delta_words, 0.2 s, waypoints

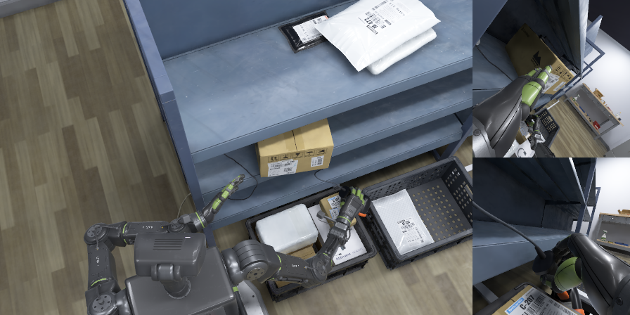R 386 1907 815, 10 63 77, 63 -64 44, 29, tips 17 23 124, 19 67 126, 4 68 125, -13 64 121, -28 63 109. L -44 1480 592, 99 4 -14, -15 11 -98, 30, tips 56 -104 74, 27 -144 97, 4 -153 102, -18 -145 97, -40 -123 85. Camera 2211, -4 89 46, 100 5 0

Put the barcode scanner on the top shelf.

R right 7 up 24 near 4 tipaway 0 close 15t503539484i501476491m501487495r500497499l500501500 L right 0 tipaway 0t500500500i500501501m500501501r500501501l500500500
